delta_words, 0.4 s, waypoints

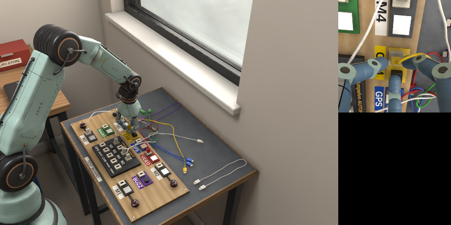R -166 880 1044, -6 100 8, 99 5 14, 23, tips 0 -19 147, 18 9 147, -17 10 147. Base. Camera 934, 0 61 79, 100 0 0

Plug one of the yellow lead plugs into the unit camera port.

R right 1 up 6 near 1 tipnear 1 cw 5 tipright 1 close 2t500501500i498500500m501499500
